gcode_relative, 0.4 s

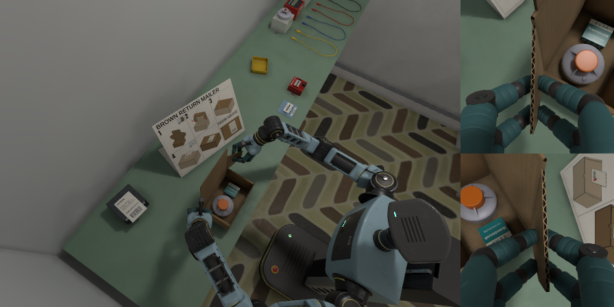R 627 -71 164, 38 46 -80, 85 -52 10, 0, tips 19 -5 130, 19 7 131, -19 7 130, -19 -5 130. L 626 216 174, 31 -40 -86, -87 -49 -8, 0, tips 19 5 130, 19 -7 130, -19 -7 131, -19 6 130. Base. Camera 480 375 1094, 17 -43 -89, -86 -51 8

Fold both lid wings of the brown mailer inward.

T1 G91 G1 X-17.2 Y15.9 Z-2.1 A7.4 B6.7 C-16.7 S0.0
T2 G91 G1 X-18.7 Y-16.7 Z-2.1 A-6.6 B6.1 C19.5 S0.0
T2 M100 (index) 0.0 -1.0 1.4
